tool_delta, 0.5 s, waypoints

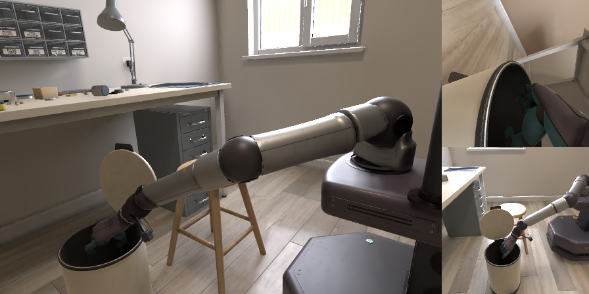R -382 526 704, -32 87 37, -85 -9 -52, 39, tips 15 10 115, 15 84 117, 6 43 74, -10 40 66, -21 39 60. Camera 844, -1 29 96, 100 5 0

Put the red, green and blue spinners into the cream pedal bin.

R476456364474505529499t500500500m500500500r500500500l500500500
